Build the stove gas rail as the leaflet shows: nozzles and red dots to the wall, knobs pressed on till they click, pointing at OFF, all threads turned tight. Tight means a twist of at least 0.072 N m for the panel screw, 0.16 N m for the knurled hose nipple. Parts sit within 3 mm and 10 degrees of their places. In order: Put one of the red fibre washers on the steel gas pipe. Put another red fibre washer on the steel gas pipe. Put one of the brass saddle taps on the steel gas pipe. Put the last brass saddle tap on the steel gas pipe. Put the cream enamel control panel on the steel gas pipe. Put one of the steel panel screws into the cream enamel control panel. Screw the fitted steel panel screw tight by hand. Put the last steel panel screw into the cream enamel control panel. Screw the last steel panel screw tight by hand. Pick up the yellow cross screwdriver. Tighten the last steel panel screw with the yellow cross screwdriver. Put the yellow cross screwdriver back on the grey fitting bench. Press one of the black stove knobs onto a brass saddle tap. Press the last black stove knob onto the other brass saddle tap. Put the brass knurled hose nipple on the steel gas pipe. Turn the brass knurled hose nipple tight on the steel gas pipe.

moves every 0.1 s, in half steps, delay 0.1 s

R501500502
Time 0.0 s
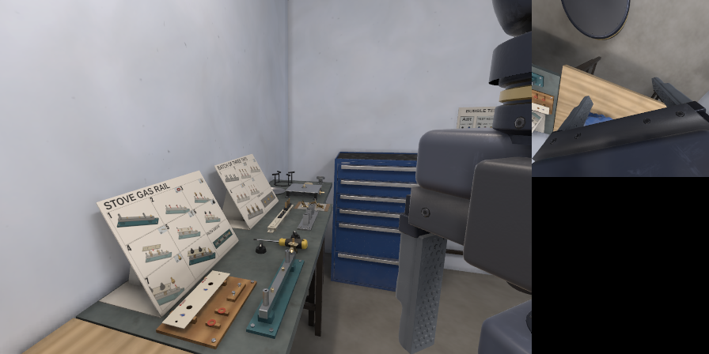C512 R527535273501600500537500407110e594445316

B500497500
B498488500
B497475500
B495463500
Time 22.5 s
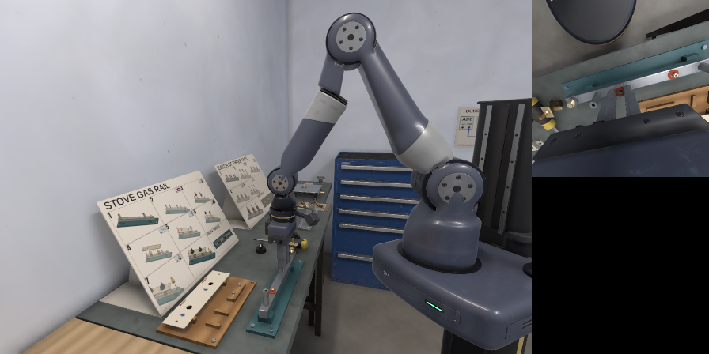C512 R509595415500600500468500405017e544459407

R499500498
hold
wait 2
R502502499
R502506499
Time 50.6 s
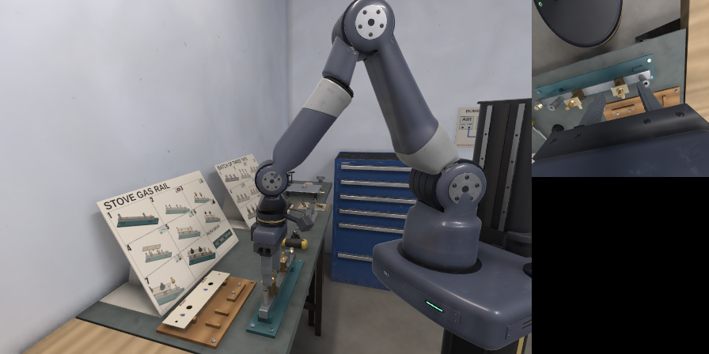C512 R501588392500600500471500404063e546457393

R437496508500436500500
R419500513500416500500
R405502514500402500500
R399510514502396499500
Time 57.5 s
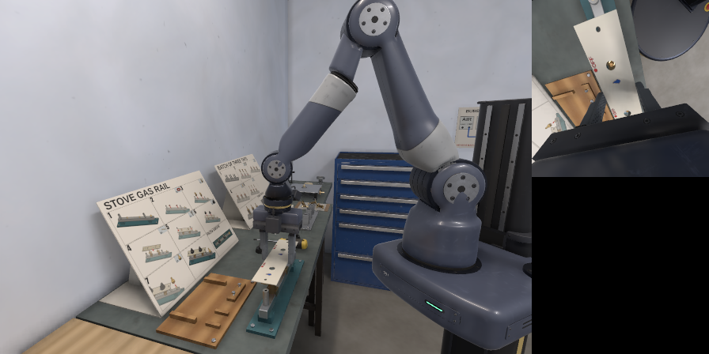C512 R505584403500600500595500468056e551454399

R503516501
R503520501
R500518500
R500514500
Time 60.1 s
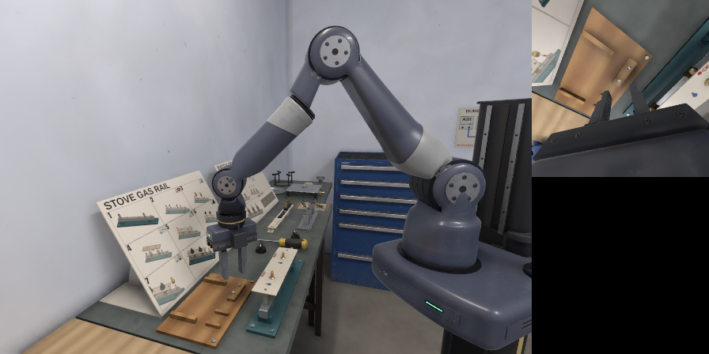C512 R478593400500600500584500555033e531469398

R501526502
R503510501501500502493
hold
hold
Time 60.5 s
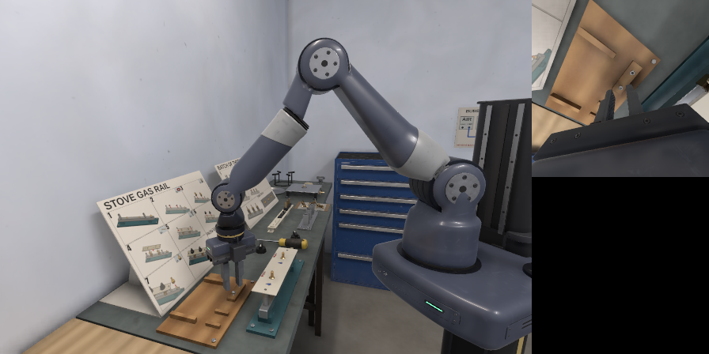C512 R477600400500600500583500556020e528473398

hold
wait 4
R503508501
R503516501
R503520501
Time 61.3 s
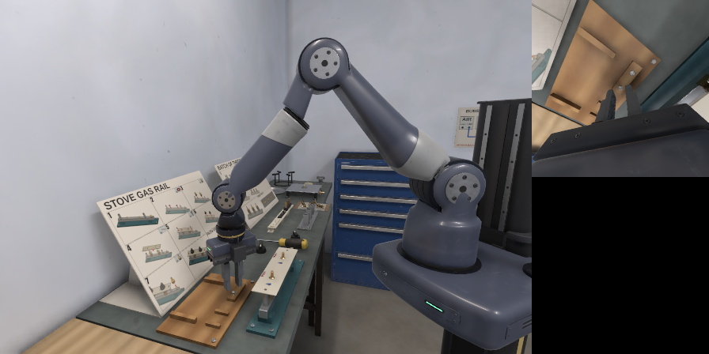C512 R477601400500600500583500556020e527473398

R500518500
R500512500
hold
hold
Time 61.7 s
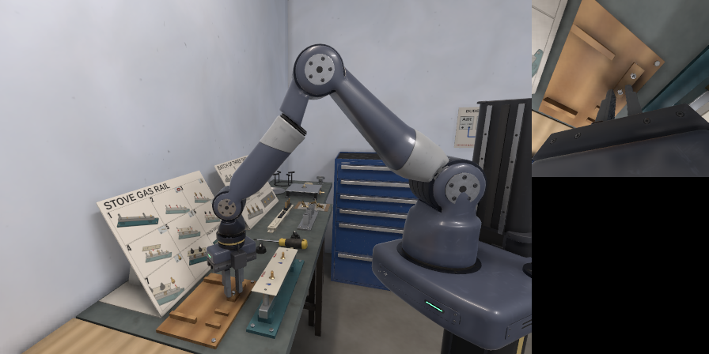C512 R477605400500600500583500556020e525476398

R503498501498500501480
hold
R502498499500500500500
hold
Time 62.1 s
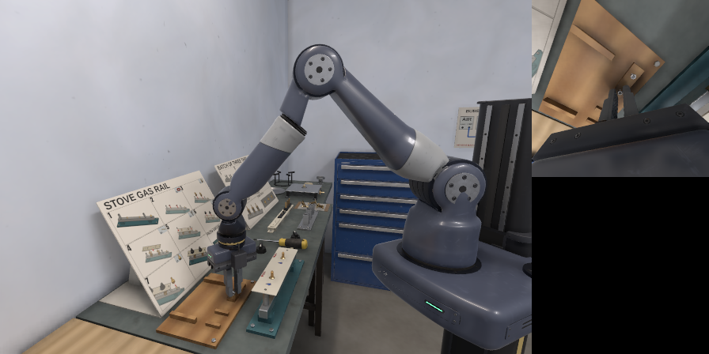C512 R477605400500600500583501556009e525476398

hold
hold
R501490502
R503478501
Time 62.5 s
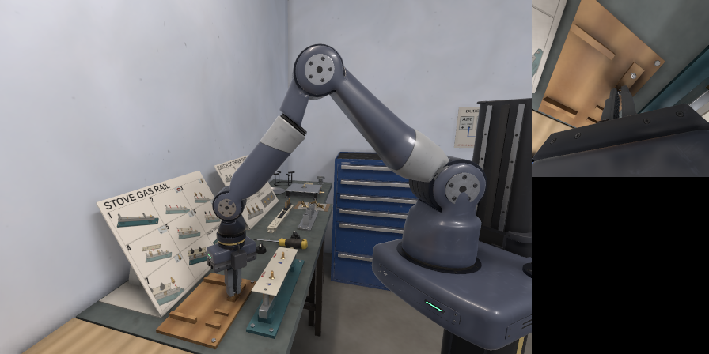C512 R477604400500600500583500556008e525476398

R507458495500494500500
R513442489500486500500
R528432477500468500500
R542434463500450500500
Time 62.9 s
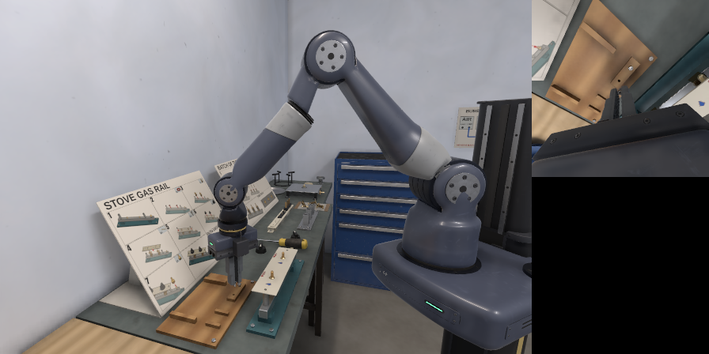C512 R479594399500600500578500563008e530470397

R554444450500436500500
R563458445500426500500
R561476445499428498500
R551492453499438498500
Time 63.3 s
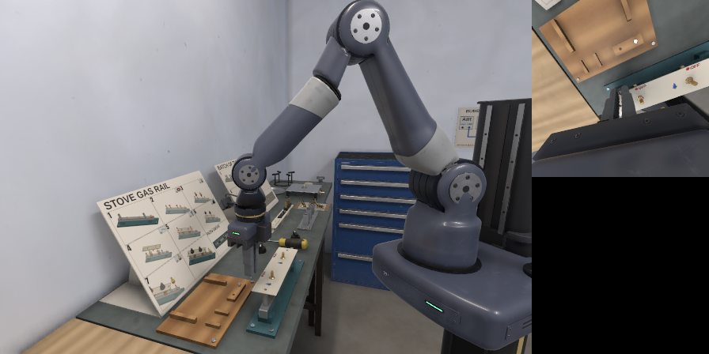C512 R491583388499600500538500593008e543459392

R535504468500456500500
R523508481500472500500
R510506492
hold
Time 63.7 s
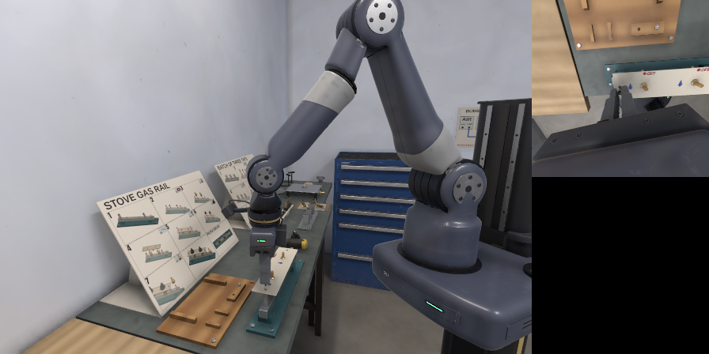C512 R498584381500600500509500600008e547457388

R501500502500500500500
hold
hold
R501504502
R501508502
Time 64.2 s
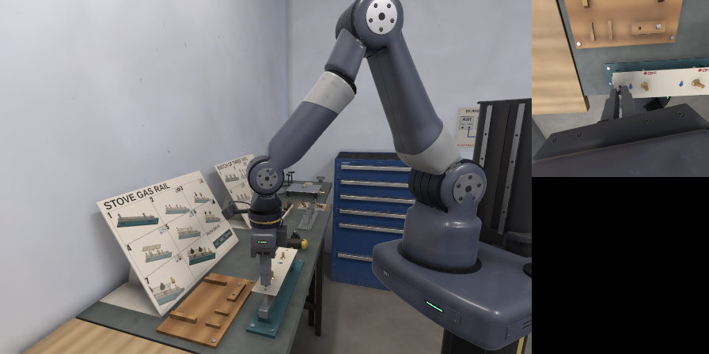C512 R498585381500600500509500600008e547457388

R500512500
R500510500
hold
R501506502
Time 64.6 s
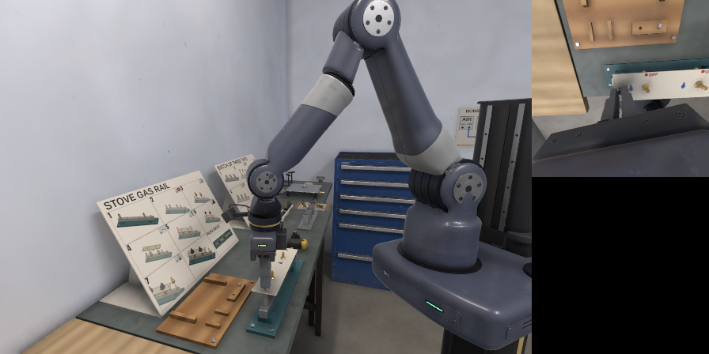C512 R498586381500600500509500600008e546458388

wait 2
R503502501
R503498501
R503494501
R500490500
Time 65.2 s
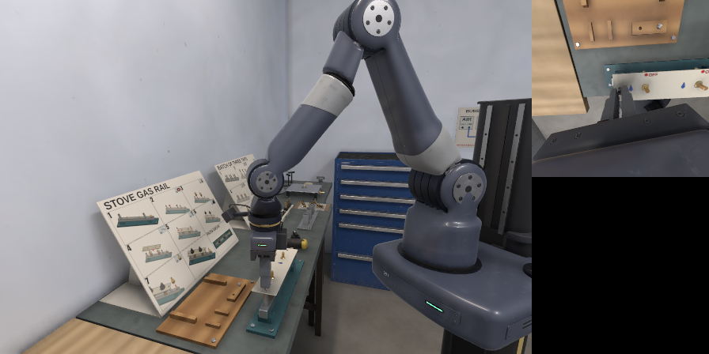C512 R498586381500600500509500600008e546458388

hold
R498498501
R498502501
R501506502
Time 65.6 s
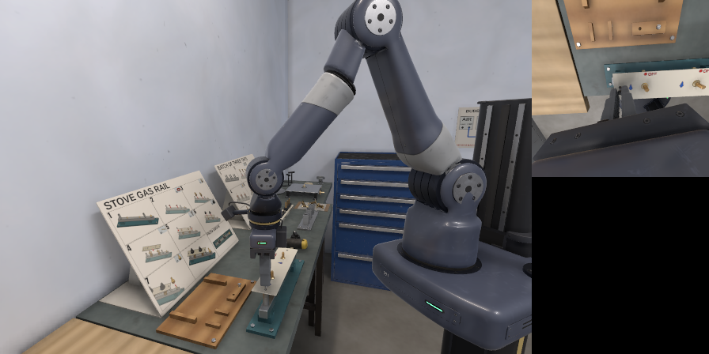C512 R498585381500600500509500600008e546457388

R501508502
R501510502
hold
hold
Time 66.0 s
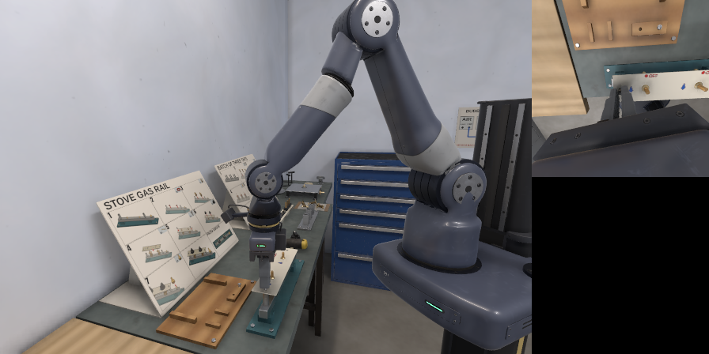C512 R497587381500600500509500600008e545458388

hold
R502502499
R500506500
R501506502
R501506502
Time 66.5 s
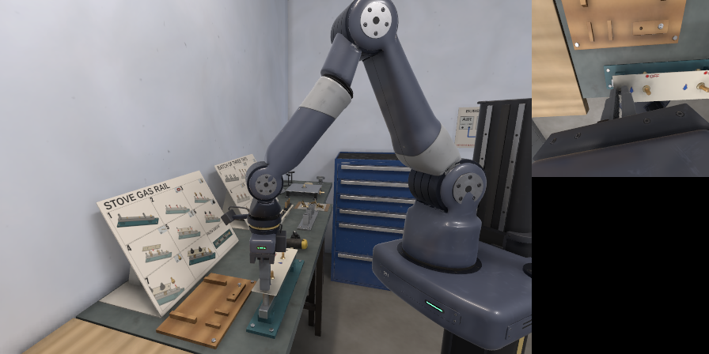C512 R497588381500600500509500600008e544459388

hold
hold
R501502502500544500500
R501502502500586500500
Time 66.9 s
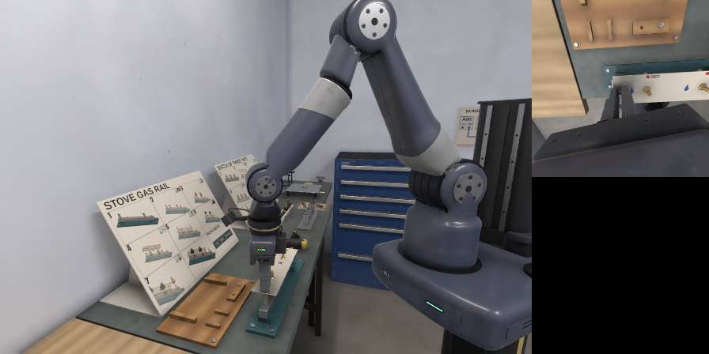C512 R497588381500600500509500600008e544459388

R501502502500602500500
R501502502500604500500
R500502500500604500500
R500502500500602500500
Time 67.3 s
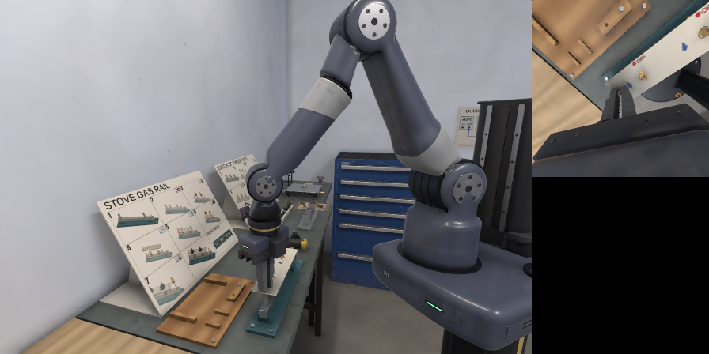C512 R498588381500600500572500569008e544459388

R500502500500602500500
R500502500498606501500
R500500500498606501500
R500500500500606500500
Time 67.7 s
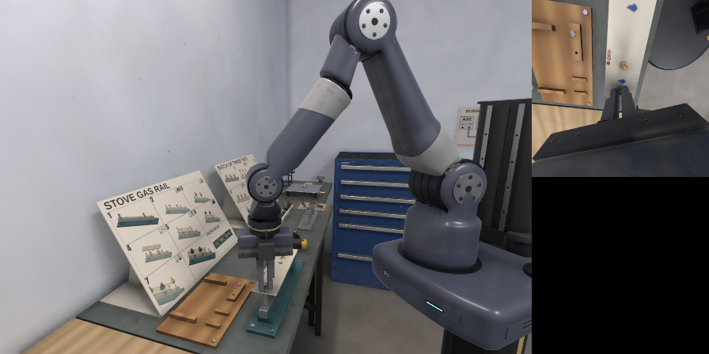C512 R498588381500600500600500499008e544459388

R498500501500602500500
R498500501498602501500
R498500501498604501500
R498500501498602501500
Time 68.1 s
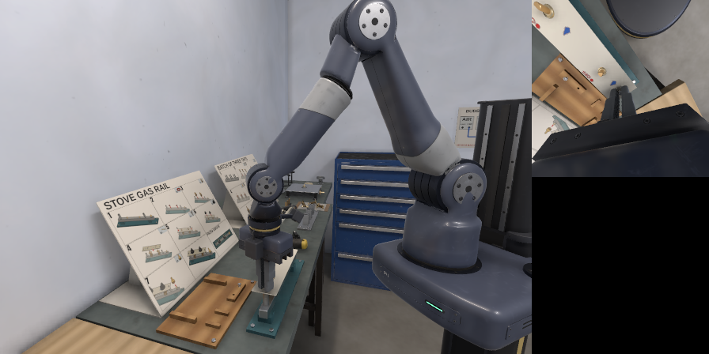C512 R498588381500600500570500428008e544459388

R498500501500602500500
R498500501500604500500
R498500501498604501500
R498500501499604503500
